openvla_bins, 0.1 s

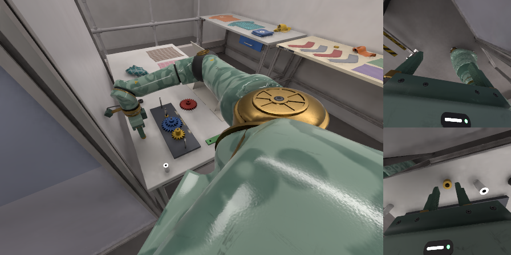R -231 18 642, 0 67 74, -46 -66 59, 38. L -489 383 38, 0 66 75, 47 -66 59, 110. Base. Head -62 48. Camera 1383, 0 -67 -74

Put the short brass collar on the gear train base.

128 131 132 129 128 128 88 128 128 128 128 128 128 255 128 128 128 128 128
